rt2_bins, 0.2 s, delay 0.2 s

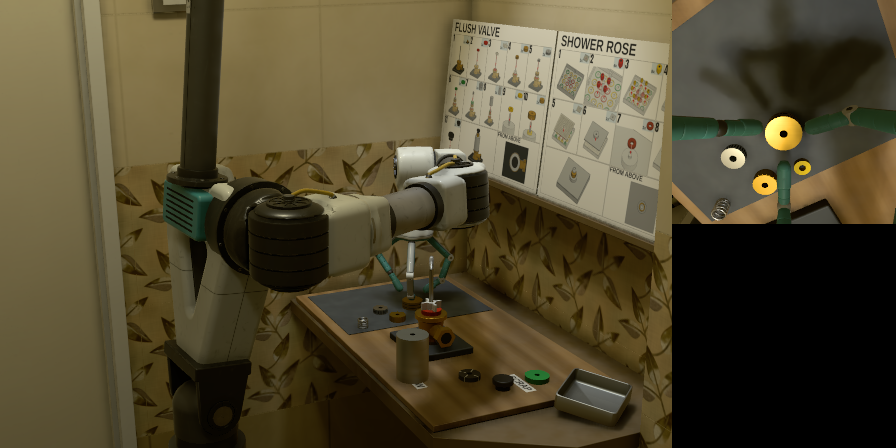R 569 239 23, 0 0 -100, 36 -93 0, 48, tips 0 -30 168, 26 15 168, -26 15 167. Camera -503 -1278 727, 49 83 -27, 86 -51 -2

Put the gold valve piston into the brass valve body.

0 128 128 121 128 128 128 186 128 128 128 128 128 128 128 128 128
